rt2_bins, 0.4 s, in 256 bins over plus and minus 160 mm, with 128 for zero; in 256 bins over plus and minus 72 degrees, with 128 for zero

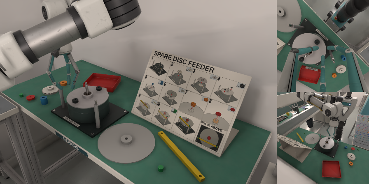R 413 -25 160, 0 0 -100, -21 98 0, 36, tips 0 -24 200, 21 12 200, -21 12 200. Base. Camera -65 -774 627, 67 53 -51, 62 -78 0

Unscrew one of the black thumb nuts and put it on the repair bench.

0 129 113 93 128 129 124 203 128 128 128 128 128 128 128 128 128 128 128 128
